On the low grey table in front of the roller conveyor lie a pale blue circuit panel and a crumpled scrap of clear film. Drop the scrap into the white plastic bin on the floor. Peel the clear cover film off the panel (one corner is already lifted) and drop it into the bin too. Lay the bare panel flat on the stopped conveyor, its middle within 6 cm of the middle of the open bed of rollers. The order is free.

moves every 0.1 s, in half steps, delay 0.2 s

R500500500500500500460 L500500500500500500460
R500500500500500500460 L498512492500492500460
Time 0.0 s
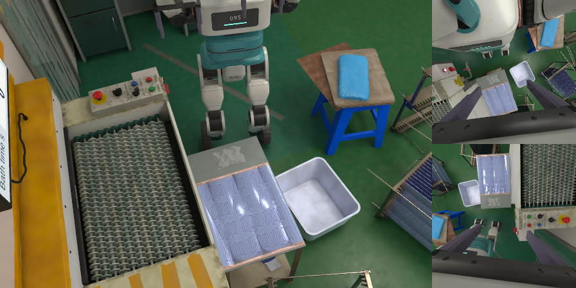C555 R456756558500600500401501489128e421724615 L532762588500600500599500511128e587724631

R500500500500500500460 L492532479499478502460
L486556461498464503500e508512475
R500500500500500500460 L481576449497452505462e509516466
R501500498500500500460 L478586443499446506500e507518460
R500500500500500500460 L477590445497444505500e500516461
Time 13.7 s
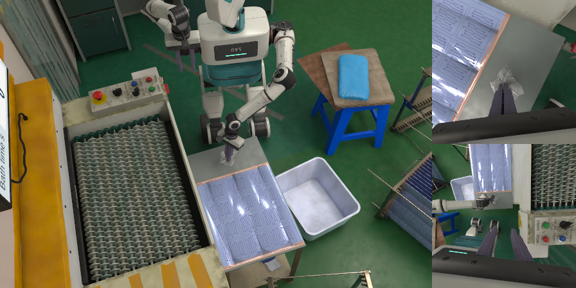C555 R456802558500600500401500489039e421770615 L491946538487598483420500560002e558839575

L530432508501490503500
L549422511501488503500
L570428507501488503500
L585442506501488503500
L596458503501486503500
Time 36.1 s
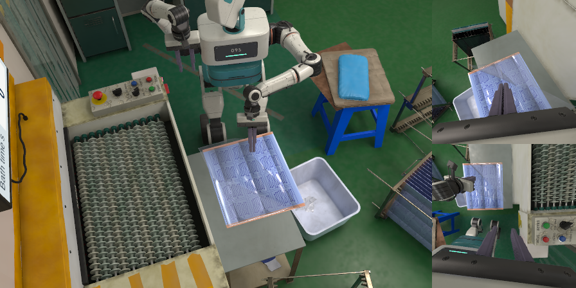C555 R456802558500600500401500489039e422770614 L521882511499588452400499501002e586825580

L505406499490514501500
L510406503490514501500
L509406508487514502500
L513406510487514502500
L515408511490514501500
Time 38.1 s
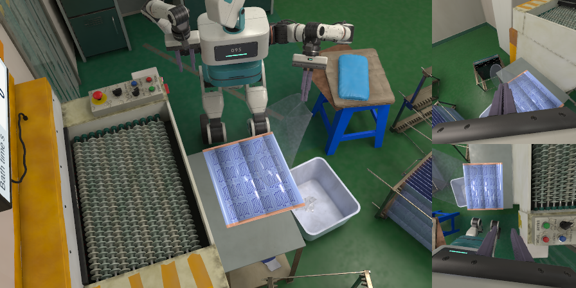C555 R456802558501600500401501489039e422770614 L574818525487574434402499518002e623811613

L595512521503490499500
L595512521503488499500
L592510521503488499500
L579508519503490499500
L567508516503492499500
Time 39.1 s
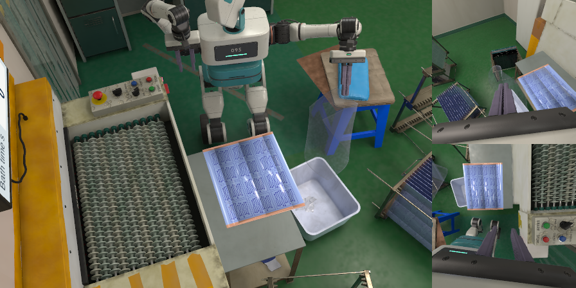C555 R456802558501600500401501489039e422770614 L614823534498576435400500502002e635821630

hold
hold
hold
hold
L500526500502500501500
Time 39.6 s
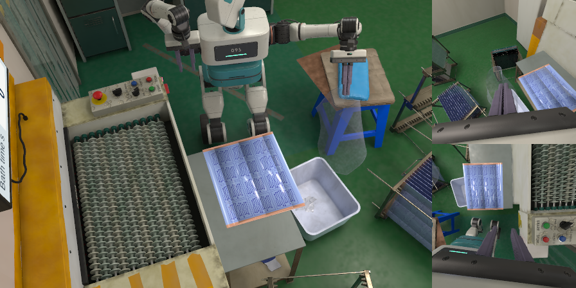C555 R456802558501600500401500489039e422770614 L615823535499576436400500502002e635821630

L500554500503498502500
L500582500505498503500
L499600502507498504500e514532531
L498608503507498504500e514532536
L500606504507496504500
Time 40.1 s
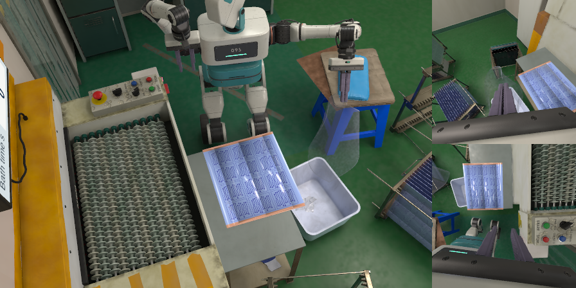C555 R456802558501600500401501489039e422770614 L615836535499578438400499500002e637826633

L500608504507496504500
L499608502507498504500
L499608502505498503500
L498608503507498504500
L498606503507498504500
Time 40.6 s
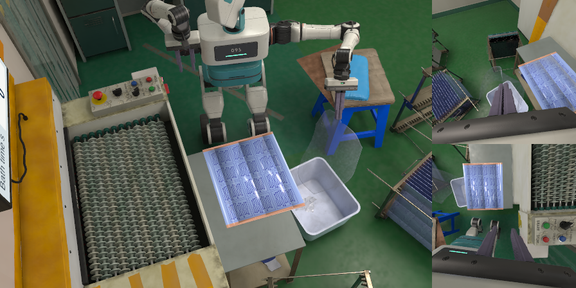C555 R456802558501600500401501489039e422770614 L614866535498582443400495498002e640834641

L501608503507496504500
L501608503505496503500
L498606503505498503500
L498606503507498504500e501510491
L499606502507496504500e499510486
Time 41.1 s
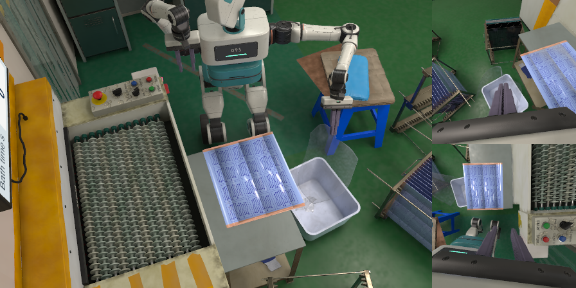C555 R456802558501600500401501489039e422770614 L614893536497585447400493495002e640840643

L499608502505496503500e498512480
L498608503505498503500
L501606503505498503500
L500606504507496504500
L498606503507496504500
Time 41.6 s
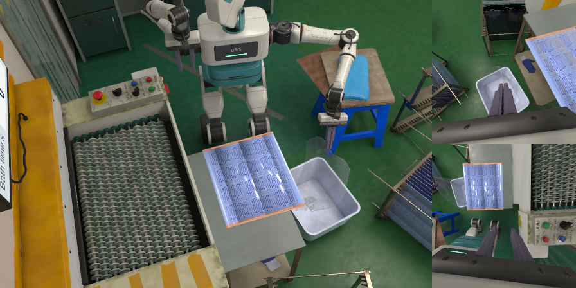C555 R456802558501600500401501489039e421770614 L614925537494588453401489492002e639843638

L498606503505496503500
L499606502505498503500e483534458
L499606502506498501500e479534453
L499606502506496501500
L500606504507496504500
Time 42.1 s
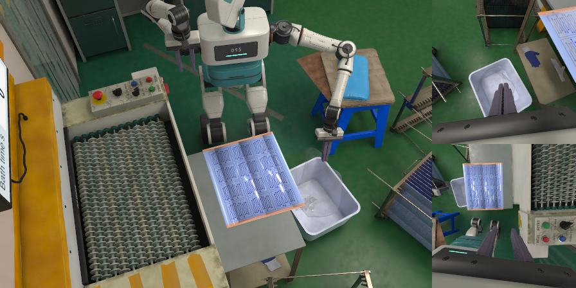C555 R456802558501600500401501489039e421770614 L614955538493591458402486488002e636852628

L500606504507498504500
L499604502505498503500
L499598502505496503500
L502588501503496502500
L502580501504498500500
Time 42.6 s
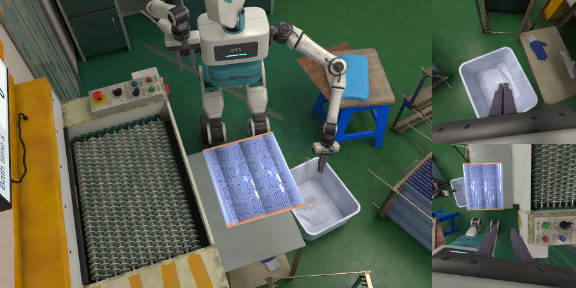C555 R456802558501600500401501489039e422770614 L613984539490593464402484485002e627866616

L500574500504498500500
L500566500504498500500
L502554501502498501500
L502532501
hold
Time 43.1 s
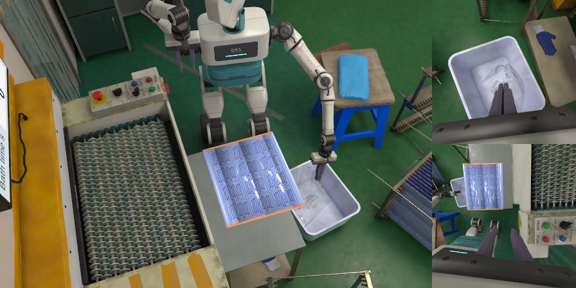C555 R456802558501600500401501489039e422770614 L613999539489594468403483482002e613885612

L503500499501500498500
hold
hold
hold
hold
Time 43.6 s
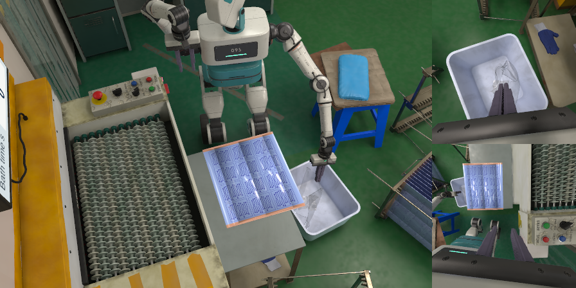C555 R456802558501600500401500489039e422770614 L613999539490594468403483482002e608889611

hold
hold
hold
hold
hold
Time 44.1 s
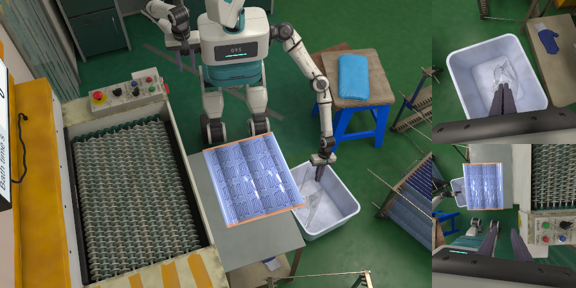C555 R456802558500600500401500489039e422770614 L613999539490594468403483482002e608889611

hold
hold
hold
hold
hold
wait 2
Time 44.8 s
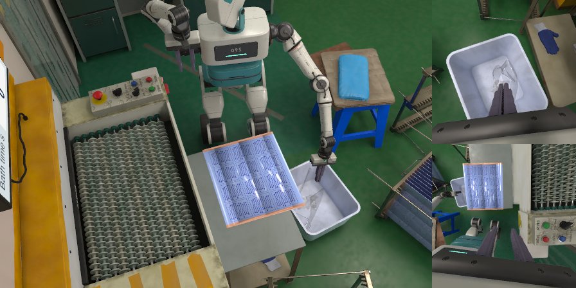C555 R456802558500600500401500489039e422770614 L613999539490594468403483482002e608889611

hold
hold
hold
hold
hold
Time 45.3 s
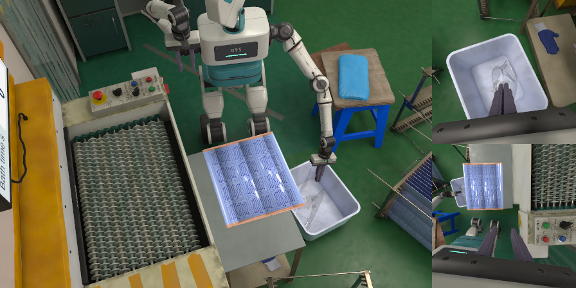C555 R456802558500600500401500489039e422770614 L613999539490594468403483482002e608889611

hold
hold
hold
hold
hold
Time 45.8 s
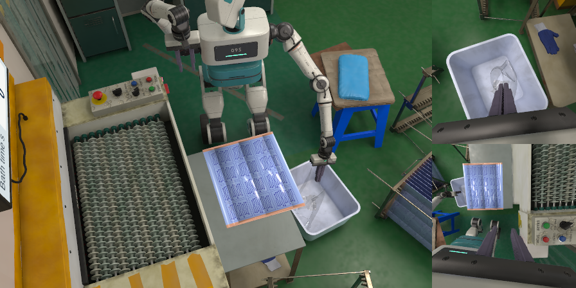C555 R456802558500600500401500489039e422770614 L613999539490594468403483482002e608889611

hold
hold
hold
hold
hold
hold
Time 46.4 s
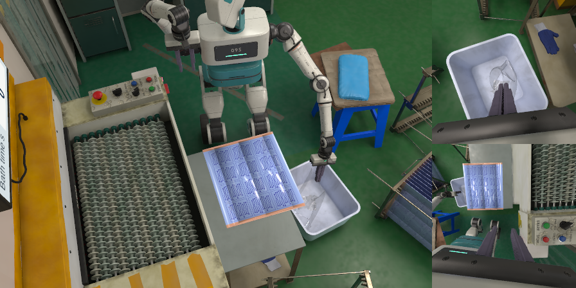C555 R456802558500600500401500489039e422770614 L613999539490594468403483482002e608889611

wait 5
L500500500500500500540
L500500500500500500540
L500500500500500500540
L500500500500500500540
L500500500500500500534
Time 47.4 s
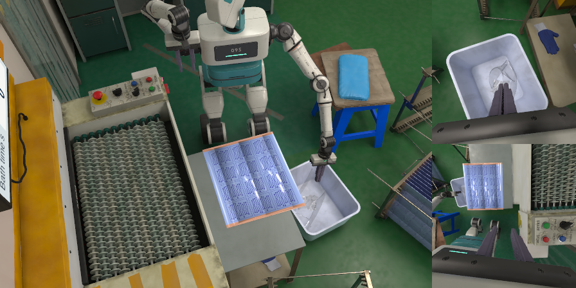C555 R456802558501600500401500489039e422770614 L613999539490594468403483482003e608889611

hold
hold
hold
hold
hold
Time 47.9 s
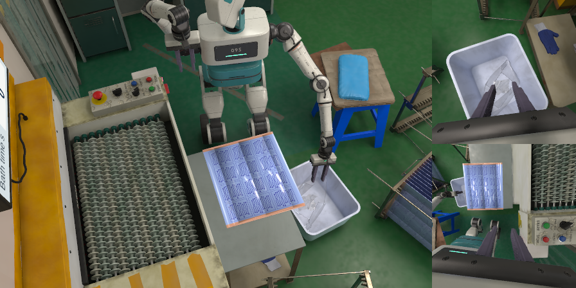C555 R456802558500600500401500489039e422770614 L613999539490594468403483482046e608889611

hold
hold
hold
hold
L499498502499500502500
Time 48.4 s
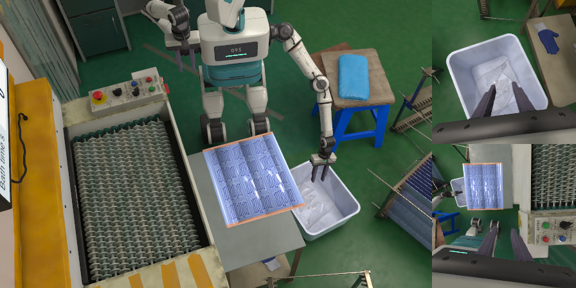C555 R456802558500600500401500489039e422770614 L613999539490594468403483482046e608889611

L488490509496498507500
L476482521494494515500
L464472534490492522500
L453462540486490529500
L450456542485488530500
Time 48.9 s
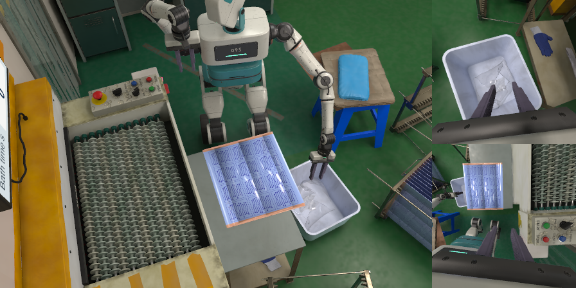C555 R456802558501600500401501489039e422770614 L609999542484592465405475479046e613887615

L450456542485490530500
L450456542483490532500
L451454541483490532500
L451454541485490530500
L451456541485490530500
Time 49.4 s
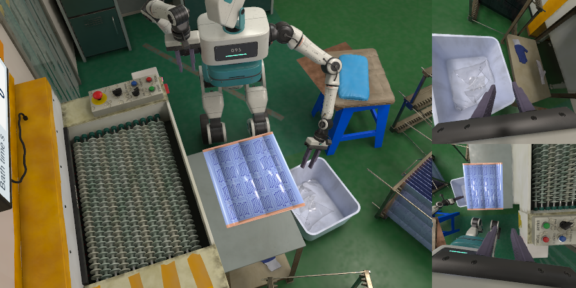C555 R456802558501600500401501489039e422770614 L596993554464579449419447476046e626884636

L452456542483490532500
L454456543483490532500
L454454543485490530500
L452454542485488530500
L455454541483488532500
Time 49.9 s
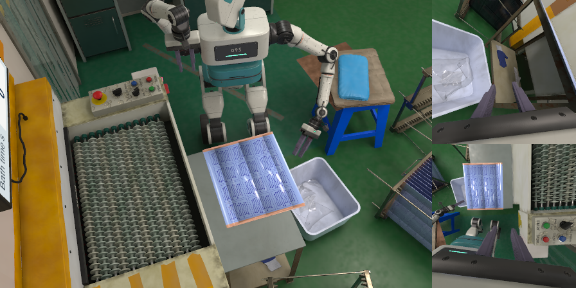C555 R456802558501600500401501489039e422770614 L583980565451558436439424478046e625887659

L455452541483488532500
L454450538482488531500
L454450535483490529500
L454446531485490530500
L453442525485488530500
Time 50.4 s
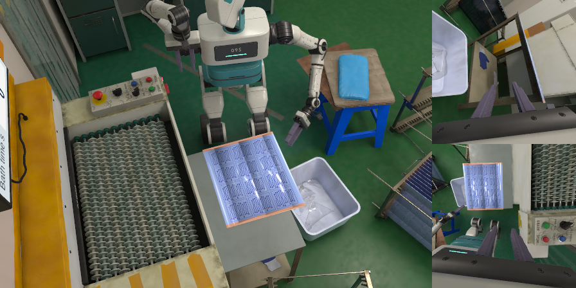C555 R456802558500600500401500489039e422770614 L571966576445533423465407485046e615892680

L454438515483488532500
L460438502485490530500
L469448489486492524500
L478460482489494519500
L489478484494496510500
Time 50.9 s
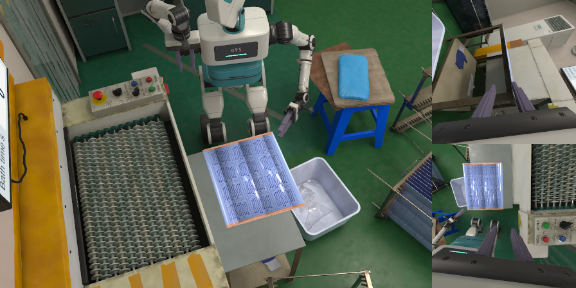C555 R456802558500600500401500489039e422770614 L560950580448507415493400496046e602895692

hold
L500500500
hold
L499500497
L489500480
L476500458
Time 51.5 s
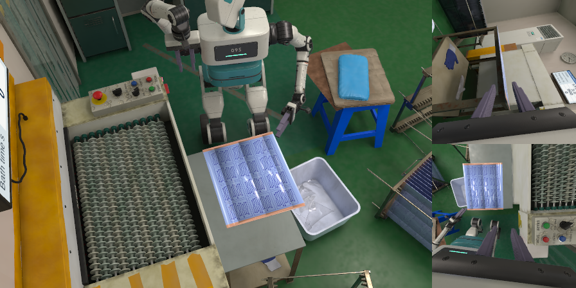C555 R456802558500600500401500489039e422770614 L558946578450500413500400500046e598897693

L464500439
L458500429
L461500433
L468500444
L475500455
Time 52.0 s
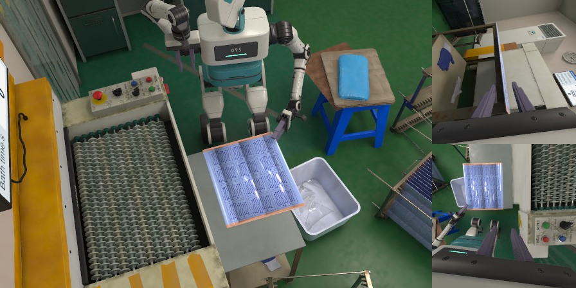C555 R456802558501600500401500489039e422770614 L549946563450500413500400500046e595904684

L481500466
L490500482
hold
hold
L500500500500500500460
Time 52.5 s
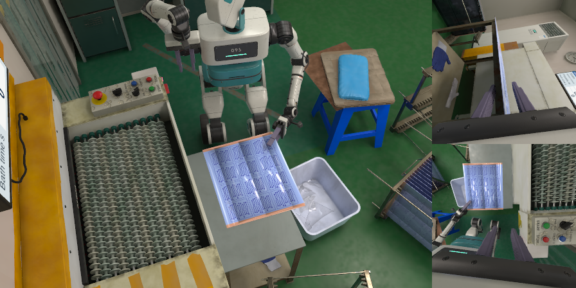C555 R456802558501600500401500489039e422770614 L544946554450500413500400500046e592909676

L500500500500500500460
L500500500499500502460
hold
L500500500500500500500
L500500500500500500471
hold
L500500500500500500500
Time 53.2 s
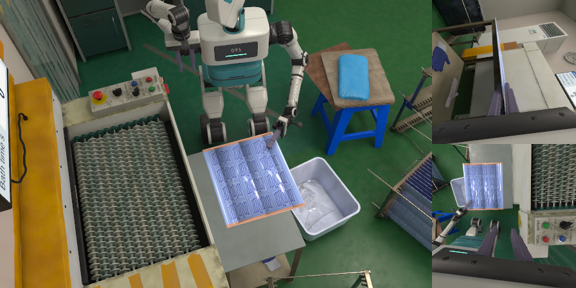C555 R456802558501600500401500489039e422770614 L544946554450500413500400500001e592909676

hold
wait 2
R500498500 L500498500
R500490500e503488502 L500490500e506490497
R500480500e502478504 L500480500e506478497
R500472500e499468502 L500466500e502468497
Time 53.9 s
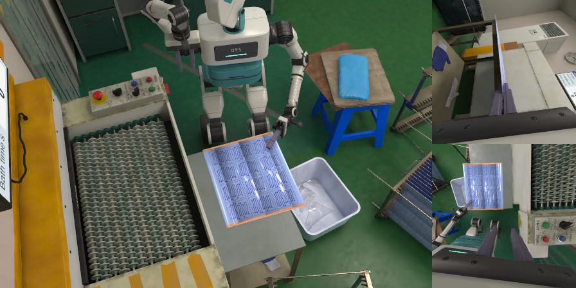C555 R456801558501600500401501489039e422770614 L544946554450500413500400500001e592909676

R500464500e500462500 L500456500e498462499
R499456502e503458499 L498444499494500503500e497460501
R501448503e509456501 L498434499490500506500e496460502
R502452501e505458499 L498442499e491462499
R502456501e504458500 L499448497490502506500e489464498
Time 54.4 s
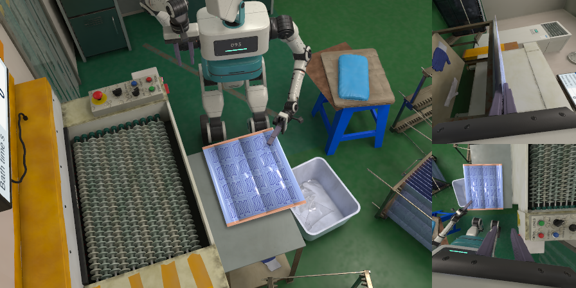C555 R456791558501600500401501489039e422762615 L544937554450504413498400497001e595899676

R497462501e498460499 L499456497e489466498
R499460502e500460500 L500452500489500507500e488466500
R499462502e498462499 L499456502e487466502
R502460501e503460502 L498452499490500506500e490464501
R500460500e500460500 L498454499e490464501
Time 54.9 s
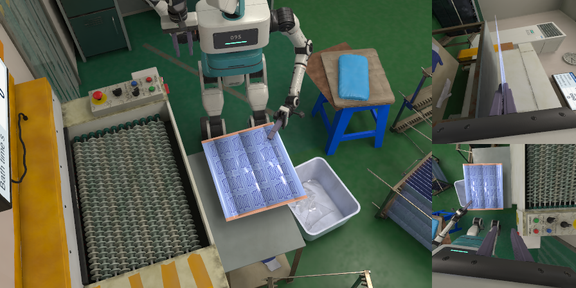C555 R456779558501600500401501489039e423750615 L544925554450501413500400499001e595888676

R500458500e502458501 L499452497e492462502
R499462502e498460499 L500454500e490464501
R499462502e497462498 L500456500490500506500e489464503
R499460502e498460499 L500454500e489464503
R500458500e502458501 L498452499e492462502
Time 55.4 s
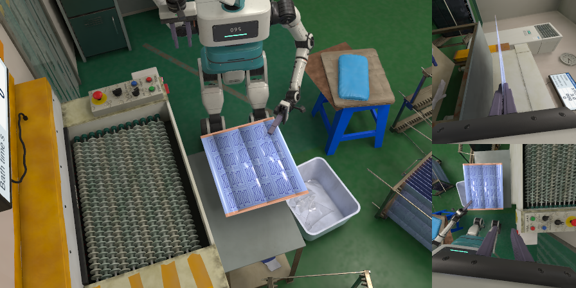C555 R456769558500600500401500489039e424739615 L544914554450501413500400499001e595877676

R502458501e502458501 L498452499e492462502
R501460503e498460499 L498454499e491462504
R499462502e497462498 L500456500e489464503
R500462500e498460499 L500456500e491464504
R500460500e502460501 L498452499e491462504
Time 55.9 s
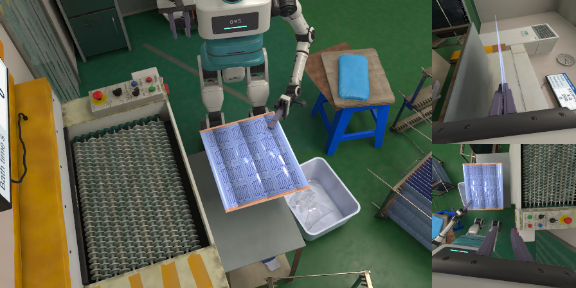C555 R456757558500600500401500489039e423728615 L544903554450500413500400500001e595866676

R499460502e500460500 L498452499e491462504
R499460502e498460499 L500454500e491464504
R499464502e495462497 L500460500e490464501
R502472501e490462501 L499466497e487466499
R500484500e495474501 L498478499e485480498
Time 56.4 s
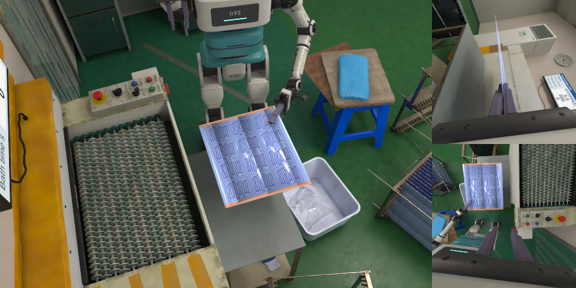C555 R456747558500600500401500489039e423717615 L544892554450500413500400500001e595855676

Re497490501 L498486499e487494502
R499498502 Le491502504
Le492502505
Le492502505
Le491502504
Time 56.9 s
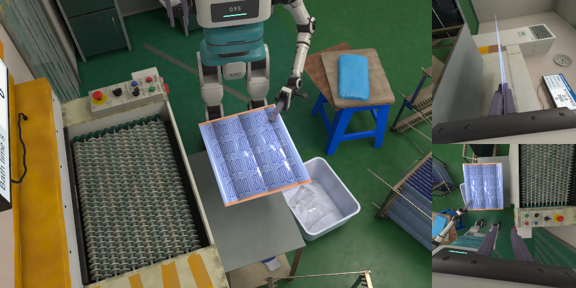C555 R456744558501600500401501489039e422712615 L544889554450500413500400500001e594850675

Le491502504
Le491502504
R500500500 L501490498e494500503
R506504494497506494500e486504496 L502470492e502496504
R511508485493512489500e471512494 L506446482492500505500e515492502
R516512477488516481500e457520491 L507418472493500508500e532486498
R519516472485520477500e445526491 L510402464493502508500e541480489
R521516468484522476500e442530492 L511388462491502507500e546478481
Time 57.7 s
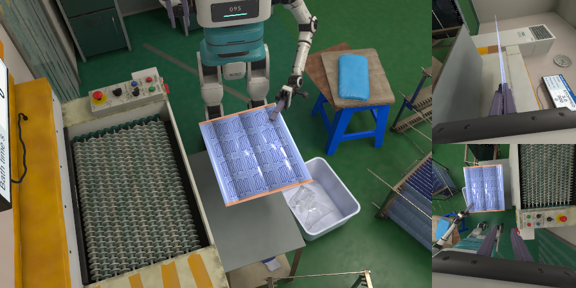C555 R457745556505600497400504493039e419713614 L545884552450501413500400499001e597849675

R521516468485522475500e443534490 L511388462491502507500e546476474
R523514469485522475500e444538488 L511388462491500507500e545476466
R521514468483524474500e446540489 L511390462491500507500e547472460
R519514467483524474500e449544488 L511390462490502508500e546468453
R520514470485522475500e453544486 L511390462490502508500e551458444
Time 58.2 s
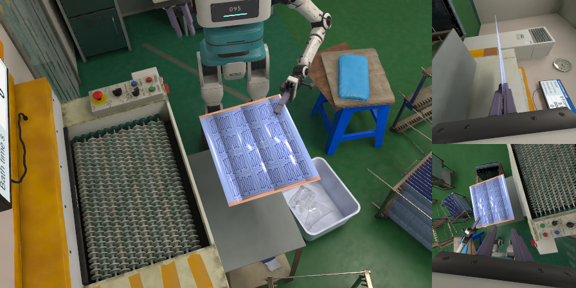C555 R463749548524595480404526511039e404722611 L548858543451505413501400494001e612840668

R520514470484522476500e457546486 L513382459493500508500e634320363
R518514469484522476500e461546487 L512362452e647280345
R518514466485522475500e466544491 L544356438504490500500e633258356
R518512466485522475500e469538498 L574376432513480494500e593274397
R518512469485522475500e473536498 L577368432513480494500e551340444
